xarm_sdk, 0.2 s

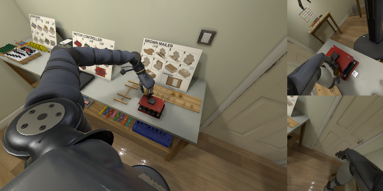R 357 -452 331, 0 0 -100, 100 0 0, 96, tips 15 -12 123, 21 106 124, 4 106 125, -13 107 122, -28 104 102. L 476 323 92, 0 2 -100, 12 99 2, 25, tips 15 -26 124, 24 -66 125, 6 -67 125, -10 -40 66, -22 -39 59. Base. Head 38 50. Camera 110 48 621, 50 40 -77, 62 -78 0
right.set_servo_cartesian([357.3, -451.6, 331.2, -180.0, 0.0, 90.0])
right.set_gripper_position(850)
right.move_thumb(14.9, -12.0, 123.1)
right.move_index(21.1, 105.6, 124.2)
right.move_middle(3.9, 106.2, 125.3)
right.move_ring(-12.6, 106.7, 121.6)
right.move_little(-28.2, 104.4, 102.2)
left.set_servo_cartesian([475.6, 322.6, 92.1, 178.6, 0.1, 173.2])
left.set_gripper_position(225)
left.move_thumb(15.2, -26.2, 124.0)
left.move_index(23.6, -66.4, 125.4)
left.move_middle(6.4, -67.0, 125.2)
left.move_ring(-9.7, -40.0, 66.2)
left.move_little(-21.5, -39.2, 59.4)
base.move(0.0, 0.0, 0.0)
head.move(38.4, 50.4)

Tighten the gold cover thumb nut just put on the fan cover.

right.set_servo_cartesian([357.4, -451.7, 331.1, -180.0, 0.0, 90.0])
left.set_servo_cartesian([475.7, 322.6, 92.1, 178.6, 0.1, 171.9])
left.set_gripper_position(41)
left.move_thumb(14.8, -32.5, 124.0)
left.move_index(23.6, -62.9, 125.4)
left.move_middle(6.4, -62.2, 125.2)
left.move_ring(-9.7, -40.3, 65.4)
left.move_little(-21.3, -39.2, 59.5)
head.move(38.2, 50.4)
